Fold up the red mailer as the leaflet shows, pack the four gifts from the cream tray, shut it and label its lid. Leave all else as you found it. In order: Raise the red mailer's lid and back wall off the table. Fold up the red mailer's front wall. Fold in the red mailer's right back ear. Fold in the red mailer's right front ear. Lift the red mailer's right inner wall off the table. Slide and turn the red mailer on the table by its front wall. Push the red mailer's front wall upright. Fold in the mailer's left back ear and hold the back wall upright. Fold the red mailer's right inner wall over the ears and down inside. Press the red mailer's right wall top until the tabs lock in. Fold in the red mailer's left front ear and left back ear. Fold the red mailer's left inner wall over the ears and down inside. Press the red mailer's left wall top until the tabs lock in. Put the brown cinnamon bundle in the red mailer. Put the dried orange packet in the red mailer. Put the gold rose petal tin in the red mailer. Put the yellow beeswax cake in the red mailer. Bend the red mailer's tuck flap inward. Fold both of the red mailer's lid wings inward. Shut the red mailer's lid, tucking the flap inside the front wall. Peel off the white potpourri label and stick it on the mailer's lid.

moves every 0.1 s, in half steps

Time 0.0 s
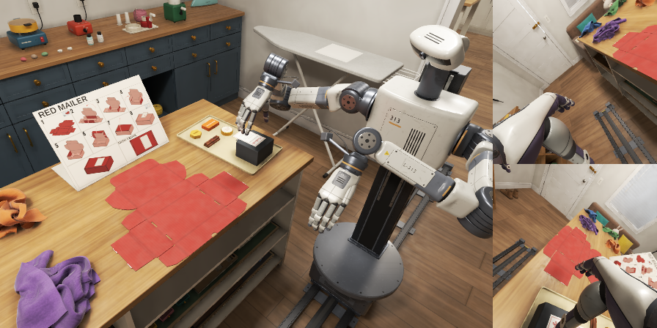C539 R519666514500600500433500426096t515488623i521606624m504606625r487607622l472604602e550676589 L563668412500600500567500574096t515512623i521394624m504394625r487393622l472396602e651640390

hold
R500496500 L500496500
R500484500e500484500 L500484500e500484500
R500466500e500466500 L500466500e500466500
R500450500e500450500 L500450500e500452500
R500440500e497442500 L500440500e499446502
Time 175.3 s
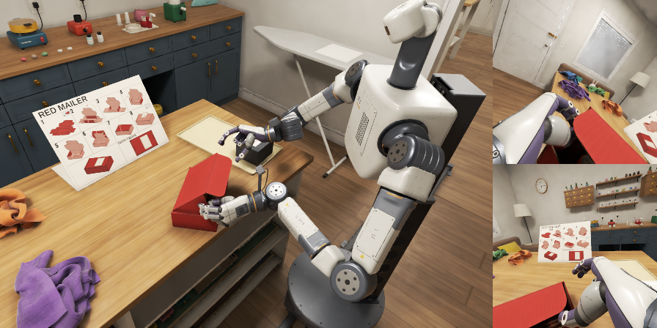C539 R496673487437568463433476571074t515502624i524591625m507591625r490540566l478539560e562684560 L479690435413533537543514589001t516458624i524440625m507443624r490458558l478459553e579689374

R481474476522478474500e444464483
R483476474522478474500
R481478473522476474500
R482482471522476474500e446454480
R481486470522478474500e446450477
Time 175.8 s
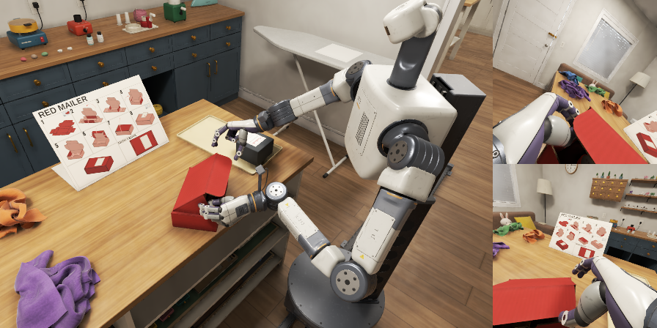C539 R492669480461586468416481552074t515502624i524591625m507591625r490540566l478539560e549675554 L479690435413533537543514589001t516458624i524440625m507443624r490458558l478459553e579689374

R479490469522478474500e451454471
R479496466521476473500e459462465
R479500466521476473500
R481504464522476474500
R480506462522476474500
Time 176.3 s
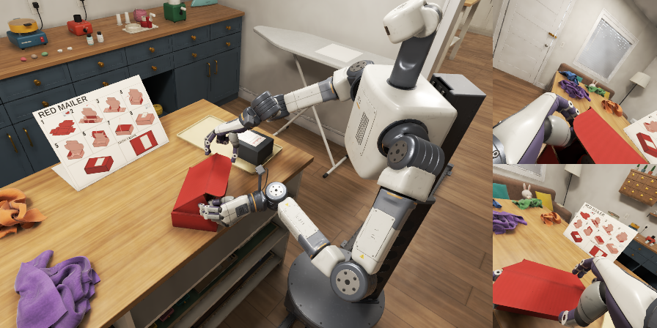C539 R488669472487597480405494531074t515502624i524591625m507591625r490540566l478539560e539665546 L479690435413533537543514589001t516458624i524440625m507443624r490458558l478459553e579689374

R479510460522476474500e466458457
R479512460522478474500e462440467
R480512462522478474500e460424470
R481510464520478477500e464424471
R487506478513486485500e479450482
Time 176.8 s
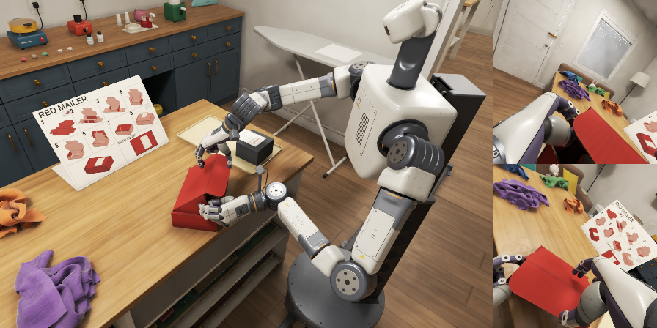C539 R485672463510599498401510512074t515502624i524591625m507591625r490540566l478539560e530650537 L479690435413533537543514589001t516458624i524440625m507443624r490458558l478459553e579689374

Lt498496499i499501500m500501500
R500500500
hold
Li500502500
R493514499498500493500t500503500i500499500m500498500e499496502 Lt499492497i500505499m499504499l501500501
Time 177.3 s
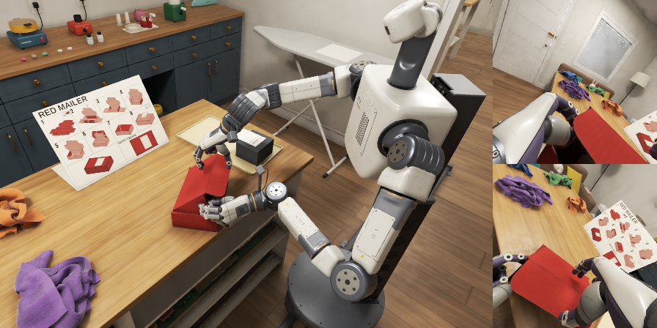C539 R484672463512599499401512512074t515502624i524591625m507591625r490540566l478539560e529647536 L479690435413533537544514589001t516457624i524440626m507443625r490458558l478459553e579689374

R480536499497502482500t500509500i500496500m500496500r500500498l501500498e496488499 Lt500486494i499508497m499507497
R479544500t500505500m500495500r501500500l501500500e498494499 Lt500485493m499507497r500499499l500499499
R492534501500502503500t500505500m500497500r501500500e502504504 Lt500484493i499508497m500507497r500499498
R507520498503500518500t500512499i500493500m500492499r500500498l500500499 Lt500482492i499509497m500508496
R514516499502500525500t500499500i500499500m500499500r499500500l500500501 Lt500485494i499507498m500507497l500500499
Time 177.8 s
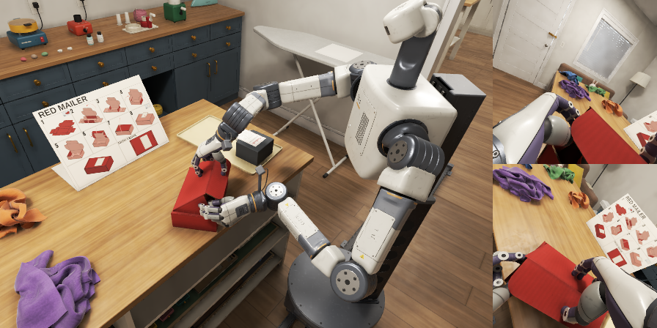C539 R482679463512599499402512513058t515512624i524585626m507586625r490540565l479539559e529647537 L479690435413533537543514589000t516457623i524441625m507444625r490457557l478458552e579689374

R510512498503500521500 Lt500492497i499503499m499504499
R506512500t500494500m500502500 Lt500499500i499500500m499500500r500500501l500500501
Rt500496500r500500501 Lt500502500i500498500m500498500l500500501
R502508501500500500500 Lt500504500i500496500m500495500
Lt500513500i500489500m500489500r500500502l500500501
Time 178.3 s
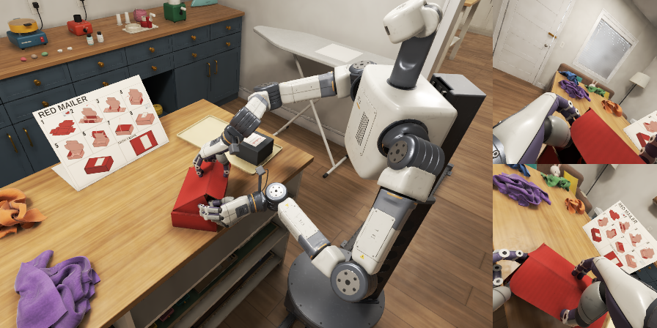C539 R483680463505600500401505513065t514506624i524586625m507587625r490540566l479539560e529648538 L479690435413532538544514589004t515460624i524439625m506442625r490457558l478458552e579689374

Lt500517500m500490500r500502503l500500503
Rt501500501m499499501 Lt501518500i500496500r500501503l501502505
Rt502501501 Lt501514499r500503504l501501503
Rt503502501 Lt502509499r500502504
Rt502504500i500498500m500498500l500500499 Lt502505500l500500502
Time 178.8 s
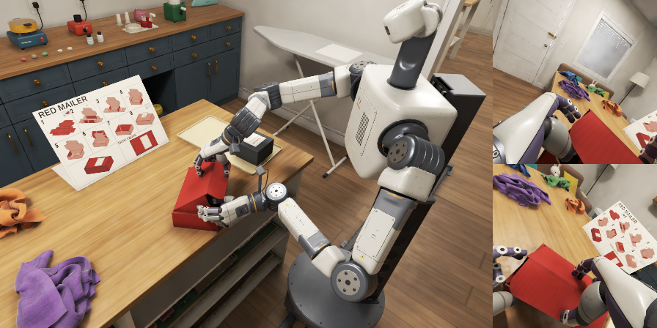C539 R483680463505600500401505512067t513505625i524586625m506587626r490540566l479539560e529648538 L479690435413532538544514589034t515481623i524432625m506432625r490461563l478460556e579689373

Rt502509500i500496500m500496499r500500498l500500498 L512498492t502502501r500500502
Rr500500497l500500497 L535494475t501500501r500500502e523488464
L549488453t501497501r500499501
Rt500505500r500501498l500500498 L544486437t501496501r500499501l501501501
Rt500506500i500496500m500495500r500501498l500501498 L532484430t500494500
